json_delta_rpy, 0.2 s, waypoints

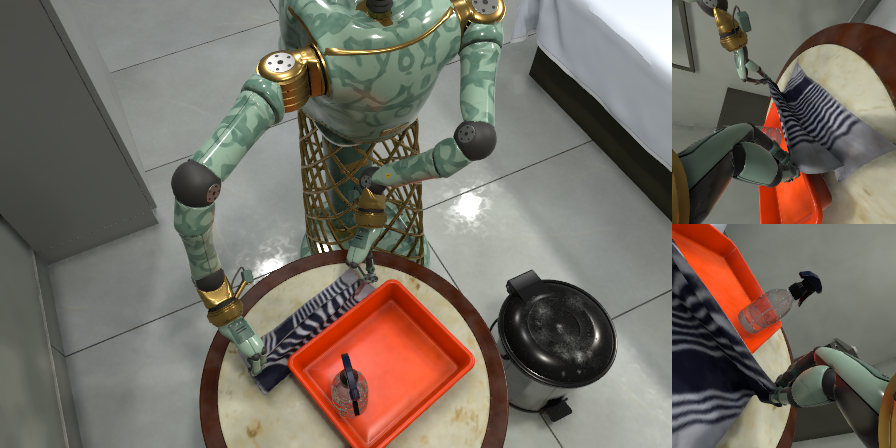R 358 -407 583, 25 -14 -96, 93 29 20, 0, tips 13 36 105, 18 44 106, 3 40 106. L 284 -129 587, 42 18 -89, -48 88 -5, 0, tips 16 -35 105, 17 -45 106, 4 -36 105. Camera 768 -386 1607, -52 20 -83, 42 91 -4

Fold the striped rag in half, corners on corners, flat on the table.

{"right": {"position": {"x": 0.8, "y": -0.6, "z": 0.2}, "rotation": {"roll": -0.1, "pitch": 0.0, "yaw": 0.1}, "grip": 0.01, "thumb": {"thumb_x": 1.3, "thumb_y": 13.1, "thumb_z": -4.6}, "index": {"index_x": -0.8, "index_y": -8.2, "index_z": -2.8}, "middle": {"middle_x": 0.7, "middle_y": -4.8, "middle_z": -2.5}}, "left": {"position": {"x": -0.3, "y": 0.7, "z": -0.7}, "thumb": {"thumb_x": -2.0, "thumb_y": -12.8, "thumb_z": -4.9}, "index": {"index_x": -0.1, "index_y": 12.2, "index_z": -4.7}, "middle": {"middle_x": -0.5, "middle_y": 2.0, "middle_z": -1.0}}}
